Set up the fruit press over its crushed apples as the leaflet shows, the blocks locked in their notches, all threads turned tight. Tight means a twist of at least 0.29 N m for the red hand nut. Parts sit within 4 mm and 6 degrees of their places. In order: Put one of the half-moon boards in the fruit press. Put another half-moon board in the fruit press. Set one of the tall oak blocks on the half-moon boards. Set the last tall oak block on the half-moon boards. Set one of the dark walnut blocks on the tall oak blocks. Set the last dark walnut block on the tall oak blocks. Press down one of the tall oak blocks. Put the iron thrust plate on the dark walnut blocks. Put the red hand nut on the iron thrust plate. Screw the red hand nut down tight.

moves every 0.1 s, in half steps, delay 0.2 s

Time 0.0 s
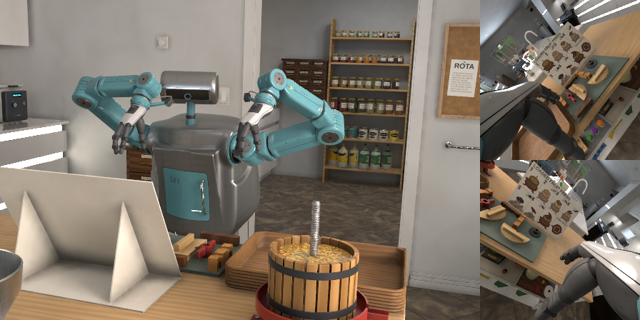C510 R416569671500600500452500412096t515488623i521606624m504606625e365531730 L509563634500600500548500588096t515512623i521394624m504394625e575550687

hold
R500496500 L500496500
R501486502e500502494 L501486502e503486505
R503474503e500498492 L501474502e503470509
R501464502e502488494 L501464502e504454514
R499454502e505480497 L501454502e503442518
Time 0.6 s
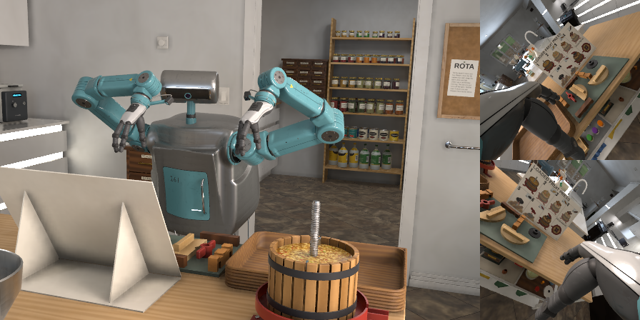C510 R416567671500600500452500412096t515488623i521606624m504606625e365531730 L509560634500600500548500588096t515512623i521394624m504394625e575549687

R499446502498500501500e507476498 L501446502498500501500e501434519
R499448502e508472500 L499448502e501436517
R502454501500500500500e507470504 L500454500500500500500e500442513
R501462498e507472504 L501460498e500448508
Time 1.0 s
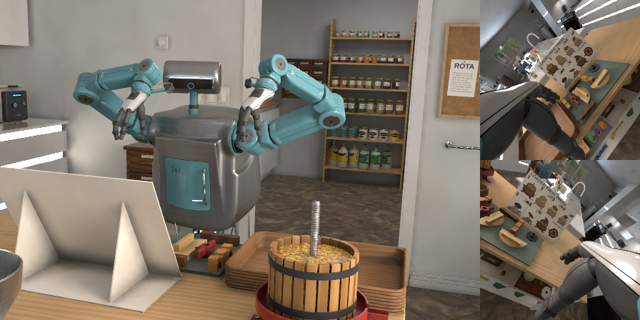C510 R416557672499600499452499412096t515488623i521606624m504606625e366527729 L509550635500600499548501588096t515512623i521394624m504394625e576537691

R501462498e507472504 L501460498e501450511
R500460500e505472504 L500460500e501450511
R499458502e505470504 L499458502e502450509
R500456500e507468504 L500456500e502448509
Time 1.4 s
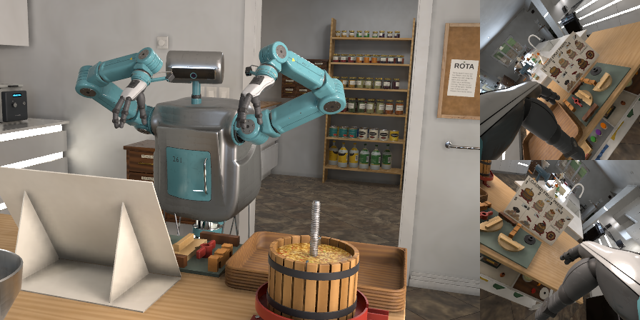C510 R416548672500600499452499412096t515488623i521606624m504606625e367521730 L509541634500600500548500587096t515512623i521394624m504394625e575526693

R501460498e507470504 L500460500e502448509
R501460498e505470504 L500460500e502448509
R498458499e505468504 L499458498e500446508
R498458499e505468504 L499456498e500446508
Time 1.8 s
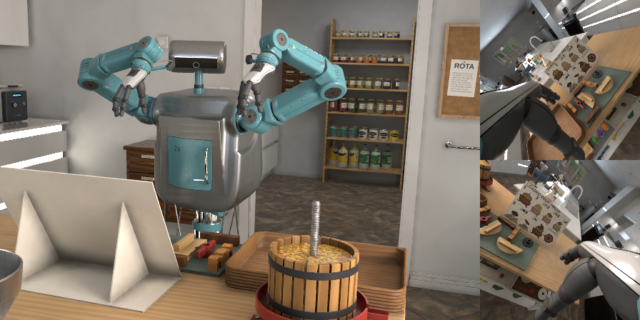C510 R416539672500600499452499412096t515488623i521606624m504606625e369514731 L509533635500600500548500587096t515512623i521394624m504394625e575514695

R498458499e506470502 L500458500e500448506
R501454498e508470500 L500454500e498446506
R501456498e509472498 L499456498e498448506
R501460498e507476498 L499460498e499452504
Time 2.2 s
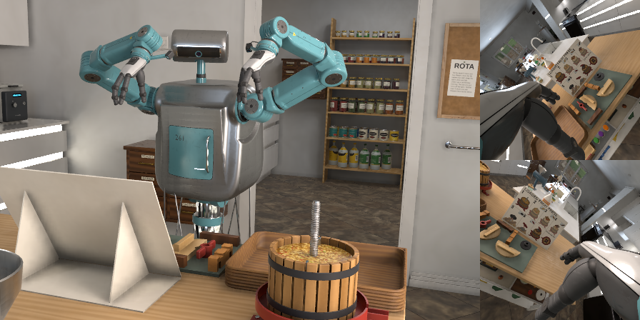C510 R416530672500600499452499412096t515488623i521606624m504606625e370508731 L509523634500600500548500588096t515512623i521394624m504394625e575503696

R498468499e505480497 L499468498e501456502
R498478499e503488497 L499476498500500500500e502464501
R499488498e504500493
R499498498e504506493
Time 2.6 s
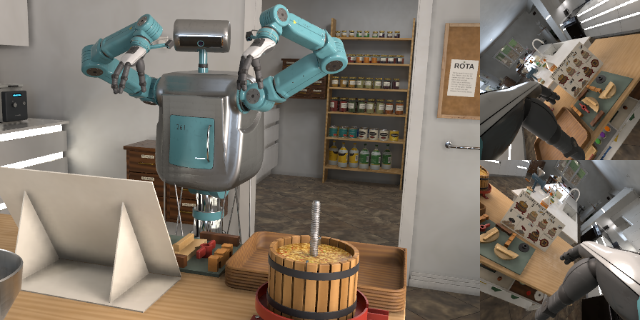C510 R416522671500600499452499412096t515488623i521606624m504606625e371502731 L509516634500600500548500588096t515512623i521394624m504394625e575493697

Re501504498 L501500498
R500498500500500500500
hold
hold
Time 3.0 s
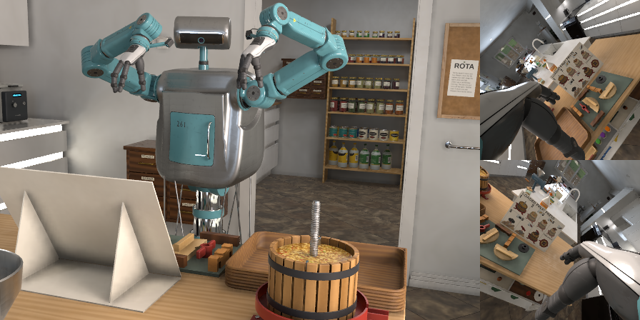C510 R416522671500600500452499412096t515488623i521606624m504606625e372503730 L509515634500600500548500588096t515512623i521394624m504394625e575490697

hold
L505502497502498501500
L513506491501494502500
L527514481502488507500
L540526470503484509500
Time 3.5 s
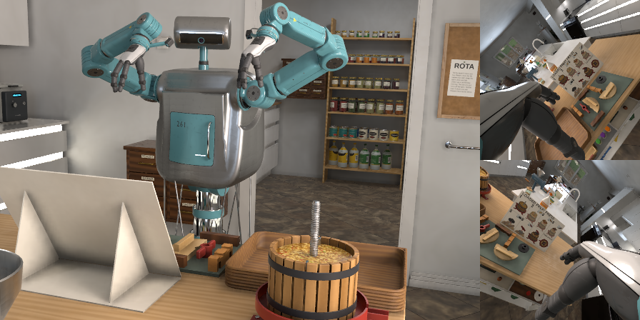C510 R416522671500600500452500412096t515488623i521606624m504606625e372503730 L509515634500600500548500588096t515512623i521394624m504394625e575490697

L549538462507480512500e522546496
L554554458508476515500e525556495
L553568455509472517500
L545586453511472518500
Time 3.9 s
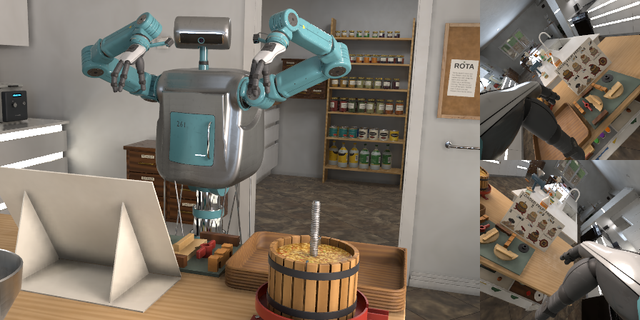C510 R416522671500600500452500412096t515488623i521606624m504606625e372503730 L517520628493600503538500592096t515512623i521394624m504394625e579498696

L533604452514474517500
R500500500 L514618452517476513500e497588468
L488626457519480512500e483596459
L462632461519484508500e469598449
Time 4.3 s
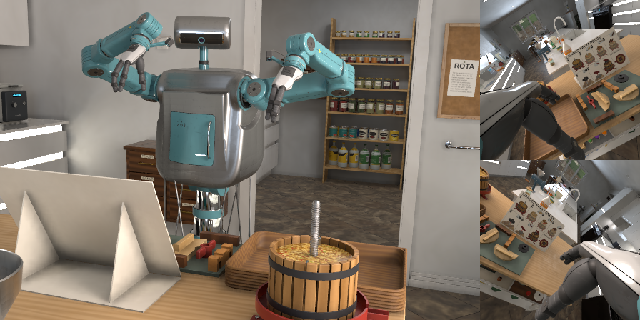C510 R416522671500600500452499412096t515488623i521606624m504606625e372503730 L526538619478597508520496598096t515512623i521394624m504394625e583515693

L433630465517490505500e455592447
L404620471513496500500e439578440
L382610481509500497500e427566438
L367592489504506493500e418552440
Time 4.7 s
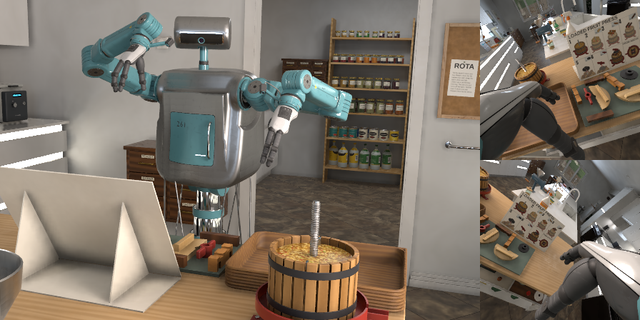C510 R416522671500600500452499412096t515488623i521606624m504606625e372503730 L518564611470594519509483598096t515512623i521394624m504394625e577534683

L359574495499510489500e409538441
L358556499494512486500e404522444
L361540504488514484500e402510450
R500500500 L370524507482516482500e406498457
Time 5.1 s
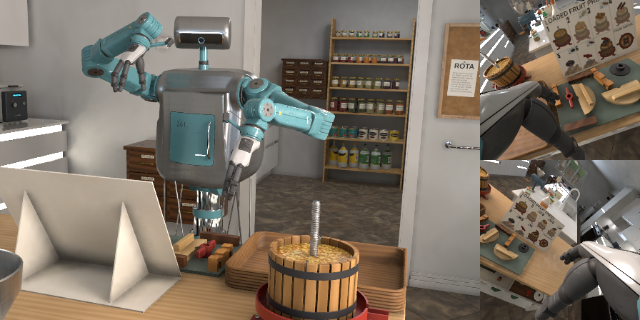C510 R416522671500600500452499412096t515488623i521606624m504606625e372503730 L492585608475594524511478597096t515512623i521394624m504394625e560546670

L384510509480516484500e414490466
L399502509479514485500e422484474
L414496508479512487500e432482482
L429492506480510490500e444480485
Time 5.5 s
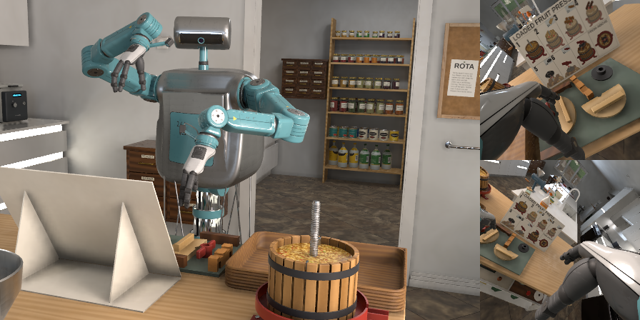C510 R416522671500600500452500412096t515488623i521606624m504606625e372503730 L465591608490598516520486597096t515512623i521394624m504394625e540546660

L446492507483508493500e457484489
L463494504489506495500e470490495
L480496502493504496500e484492497
Le494496498
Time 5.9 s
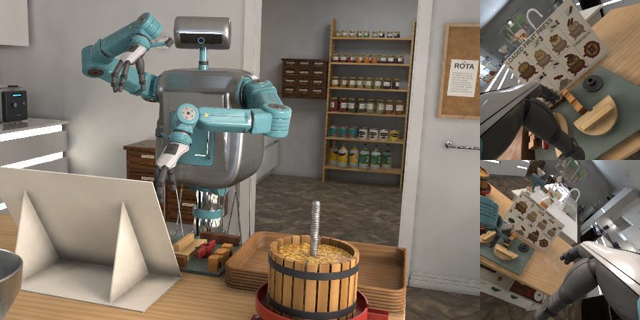C510 R416522671500600500452500412096t515488623i521606624m504606625e372503730 L450590609499600503526497596096t515512623i521394624m504394625e527542657

hold
hold
L500500500
hold
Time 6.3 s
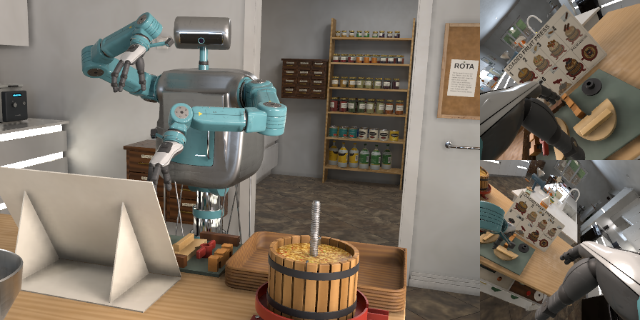C510 R416522671500600500452500412096t515488623i521606624m504606625e372503730 L448589609500600500528500596096t515512623i521394624m504394625e525542656

hold
Li501500500
Li502500500m501500500
Li502500500m502500500
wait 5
L500520500t500495501i501509501m500506500
L501542498499500502500t500490501i501514501m500511500
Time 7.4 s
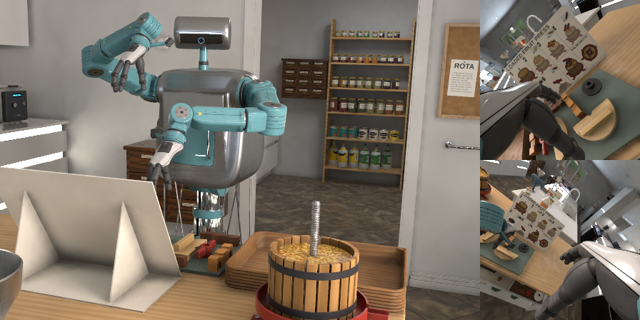C510 R416522671500600500452500412096t515488623i521606624m504606625e372503730 L448589609500600500528500596096t515512623i523394624m506394625e525542656

L500558500t500488501i500514500m500512500
L500562500t500487500i500511500m500512500
L500558500t500488500i500512500m500512500
L500550500t500488500i500513500m500512500
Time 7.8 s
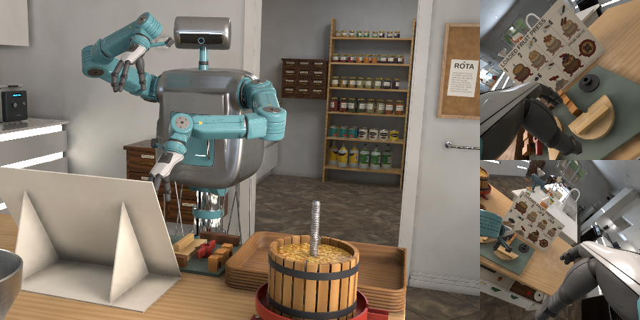C510 R416522671500600500452500412096t515488623i521606624m504606625e372503730 L448598609500600500528500596078t515501624i524410625m506405625e525545657

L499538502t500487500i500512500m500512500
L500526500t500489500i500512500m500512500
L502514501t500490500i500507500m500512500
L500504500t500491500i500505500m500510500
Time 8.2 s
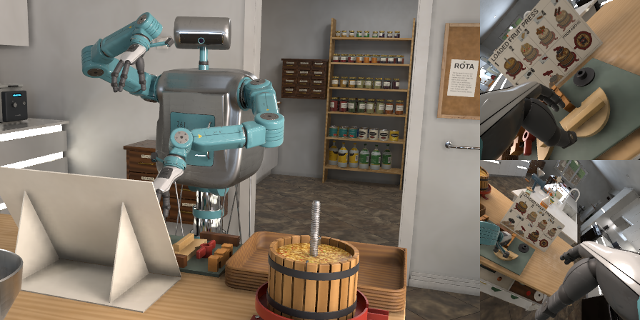C510 R416522671500600500452500412096t515488623i521606624m504606625e372503730 L448608609500600500528500596048t515486624i524425625m506420625e524550658

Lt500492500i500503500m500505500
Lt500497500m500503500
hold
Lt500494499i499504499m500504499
